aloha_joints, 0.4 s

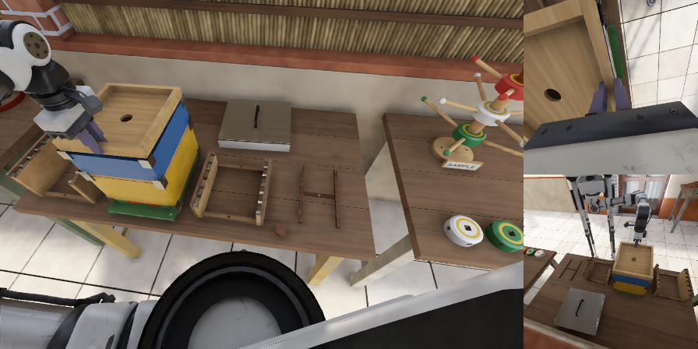R joints -77 100 81 94 78 99 93, 695 252 307, -3 -2 -100, -92 38 2, 14. Torso joints 668. Base. Head -15 54. Camera 240 -18 709, 56 -15 -81, -26 -97 0
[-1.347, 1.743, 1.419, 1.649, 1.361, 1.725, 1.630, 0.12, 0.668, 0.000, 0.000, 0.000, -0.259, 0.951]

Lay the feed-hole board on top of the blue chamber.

[-1.375, 1.730, 1.415, 1.685, 1.386, 1.690, 1.636, 0.00, 0.668, 0.000, 0.000, 0.000, -0.258, 0.950]
